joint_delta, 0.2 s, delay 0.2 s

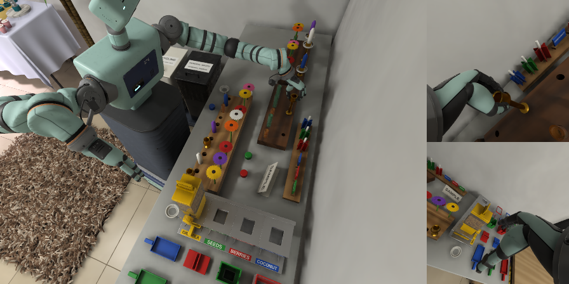R joints 44 127 -12 114 137 -75 51, 429 -365 392, -2 5 -100, 100 -2 -2, 81, tips 13 -10 103, 18 89 104, 3 90 105. L joints 61 45 -23 78 63 -96 63, 680 305 150, 2 2 -100, -98 -19 -2, 21, tips 12 -22 104, 18 -55 105, 3 -56 105. Torso joints 192. Base. Camera 793 -448 898, -34 43 -84, 85 53 -7

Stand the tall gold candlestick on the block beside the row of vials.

R498499502500500500500500t500500500i500500500 L493497497496490515495485t501486496i500508498m500506498 B500500500
